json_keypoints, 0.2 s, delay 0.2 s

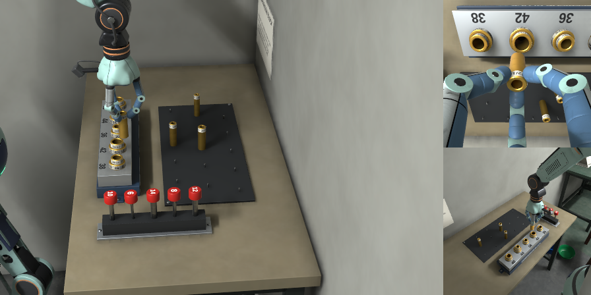R 377 99 160, 1 0 -100, 14 99 0, 17, tips 0 -16 147, 14 8 146, -15 9 146. Base. Camera 1002 -1280 1028, -22 81 -54, 96 27 1
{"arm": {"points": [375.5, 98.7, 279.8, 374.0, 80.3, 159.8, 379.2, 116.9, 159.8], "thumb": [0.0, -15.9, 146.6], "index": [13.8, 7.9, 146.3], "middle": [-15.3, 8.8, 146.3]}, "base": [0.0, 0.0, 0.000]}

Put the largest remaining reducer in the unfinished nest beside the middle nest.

{"arm": {"points": [359.1, 99.6, 271.5, 357.5, 88.5, 151.5, 360.6, 110.6, 151.5], "thumb": [0.0, -7.3, 142.8], "index": [2.8, 2.9, 141.3], "middle": [-4.9, 2.1, 141.1]}}
